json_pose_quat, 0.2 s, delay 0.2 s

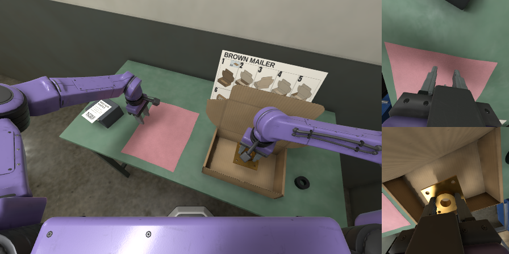R 355 -216 939, 0 0 -100, -54 -84 0, 46. L 560 223 880, 0 0 -100, 93 -36 0, 40. Base. Head 0 58. Camera 119 0 1514, 52 0 -85, 0 -100 0
{"right": {"position": [0.355, -0.216, 0.939], "rotation": [0.000, 0.960, -0.281, 0.002], "gripper": 0.046}, "left": {"position": [0.560, 0.223, 0.880], "rotation": [0.000, -0.825, -0.566, 0.002], "gripper": 0.040}, "base": [0.000, 0.000, 0.000], "head": [0.000, 1.020]}

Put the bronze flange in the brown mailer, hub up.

{"right": {"position": [0.354, -0.219, 0.859], "rotation": [0.002, 0.961, -0.277, -0.002], "gripper": 0.036}}
